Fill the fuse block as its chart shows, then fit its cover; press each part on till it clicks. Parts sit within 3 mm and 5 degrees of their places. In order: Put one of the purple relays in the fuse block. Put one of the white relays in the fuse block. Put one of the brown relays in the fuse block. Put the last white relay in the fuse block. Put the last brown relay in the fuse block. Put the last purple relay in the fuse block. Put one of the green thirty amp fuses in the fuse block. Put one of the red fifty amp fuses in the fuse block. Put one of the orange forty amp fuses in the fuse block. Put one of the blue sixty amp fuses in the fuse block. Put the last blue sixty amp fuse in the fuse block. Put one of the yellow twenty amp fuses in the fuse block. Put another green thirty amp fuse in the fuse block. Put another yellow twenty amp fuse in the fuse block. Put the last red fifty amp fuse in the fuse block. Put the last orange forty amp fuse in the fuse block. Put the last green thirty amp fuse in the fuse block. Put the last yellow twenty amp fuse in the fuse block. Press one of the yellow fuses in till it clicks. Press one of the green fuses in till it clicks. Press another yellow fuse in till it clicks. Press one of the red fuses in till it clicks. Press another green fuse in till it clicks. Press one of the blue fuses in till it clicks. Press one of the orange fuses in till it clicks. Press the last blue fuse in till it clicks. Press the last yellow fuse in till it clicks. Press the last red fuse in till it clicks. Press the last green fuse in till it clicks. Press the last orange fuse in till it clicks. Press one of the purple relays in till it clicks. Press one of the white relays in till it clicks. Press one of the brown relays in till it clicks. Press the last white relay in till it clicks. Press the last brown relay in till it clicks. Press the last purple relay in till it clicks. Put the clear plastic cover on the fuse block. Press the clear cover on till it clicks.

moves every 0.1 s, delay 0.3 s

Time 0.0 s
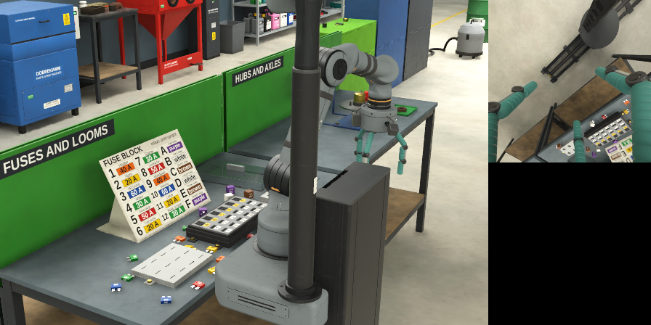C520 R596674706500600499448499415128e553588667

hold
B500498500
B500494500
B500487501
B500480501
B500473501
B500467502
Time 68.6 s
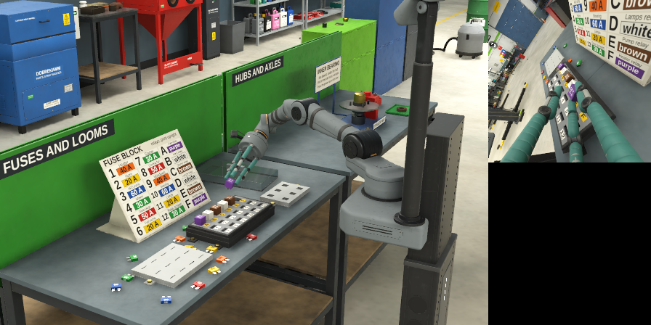C520 R494728836454543422420519557032e559671850

R501505500
hold
R500500500501500500500
hold
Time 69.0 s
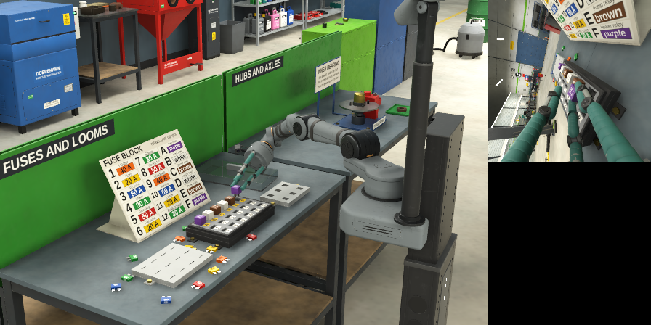C520 R498735838453534418434548558032e561686853

hold
hold
hold
hold
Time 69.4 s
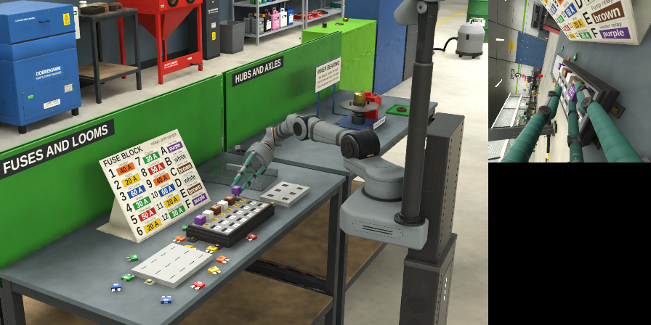C520 R498735838453534419434548558032e561685853

R499500500
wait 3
R501505500
R502511499500500501500
R501512499
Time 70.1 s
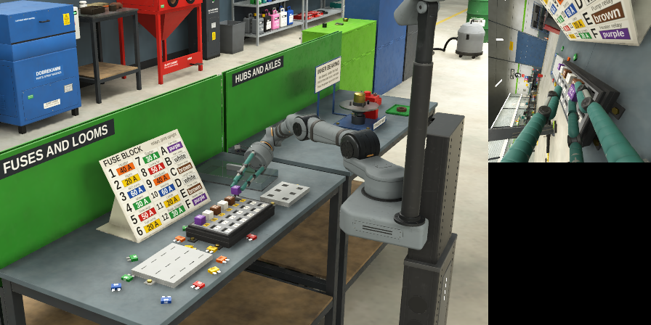C520 R498735838453534419434548558032e561685852

R500510500
R500509500
R500509500
hold
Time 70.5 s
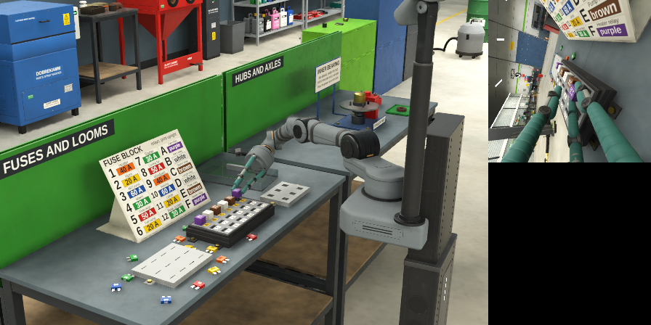C520 R498738838452534419434547558032e561688853

hold
R500501500502500499500
R500495500502500500500
R500491500
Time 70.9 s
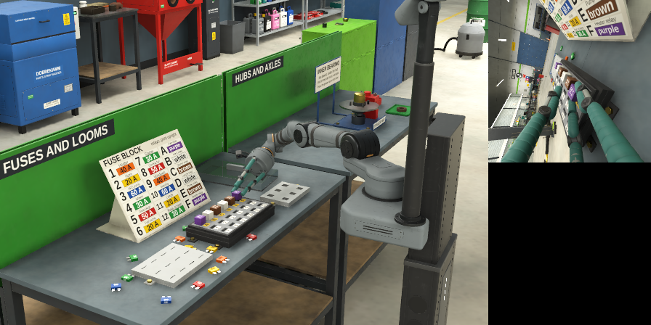C520 R498740838452532419433547558032e561692852

R500491500500499500500
R500495500
hold
hold
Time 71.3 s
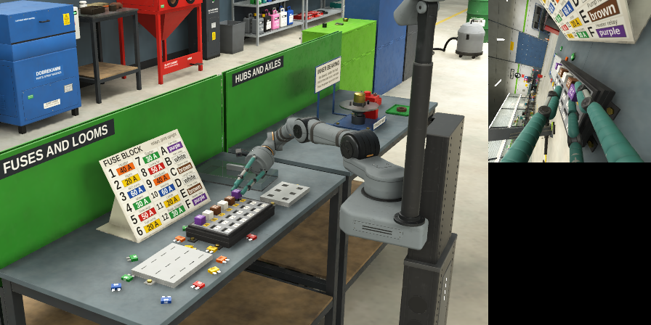C520 R498738838452534419433546559032e561687853

R501501500500500501500
R501503501
R501506501500499501500
R500509500
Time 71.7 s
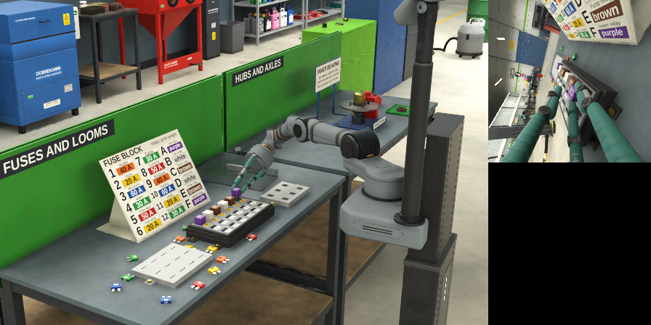C520 R498737838452534419433546558032e561687853

R500510499
R500508500
R501505501
hold
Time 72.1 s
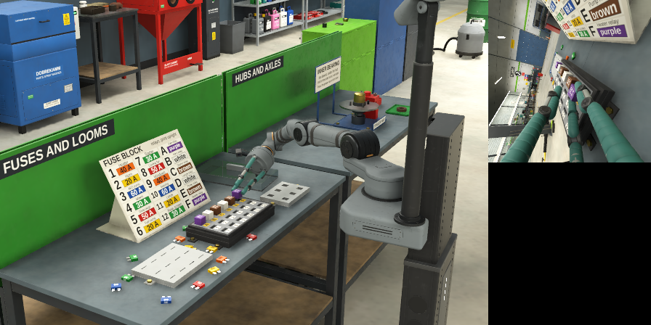C520 R498739838453533418432545558032e561691852

hold
R500502500501500499510
R500502500501500499507
hold
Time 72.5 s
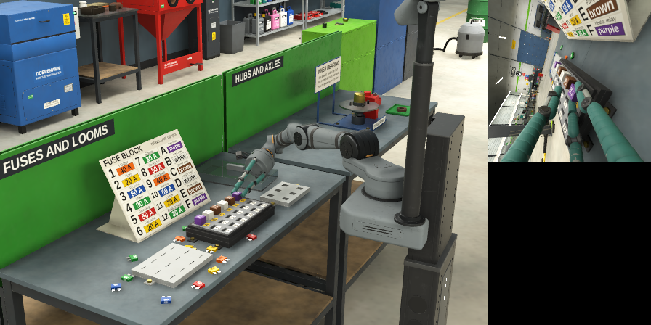C520 R498741838452532418432545558032e561694852

hold
hold
R500495500
R500488500
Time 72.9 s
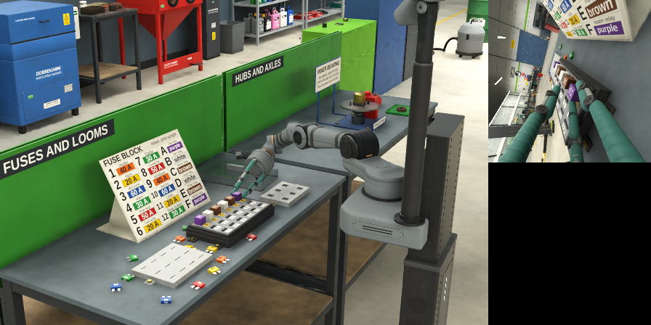C520 R498742838452533418432545558040e561693852

R500482500
R500479500
R500483500
R500489500
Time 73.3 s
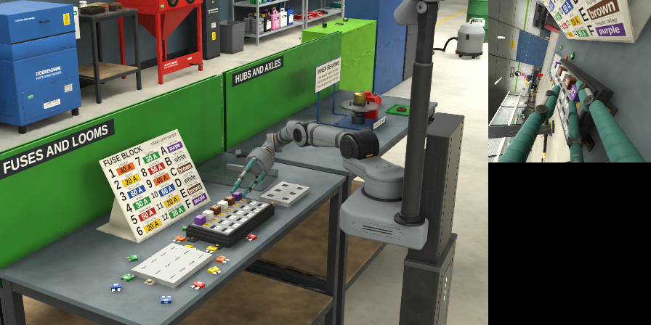C520 R498739838452533419432545558039e561690852

R500494500
hold
hold
hold
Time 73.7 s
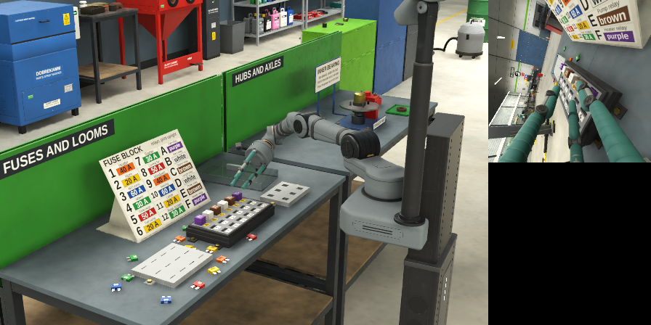C520 R498732838452533419432545558039e561682853

B501503503
B501511511
B501522523
B503534535
B504544546
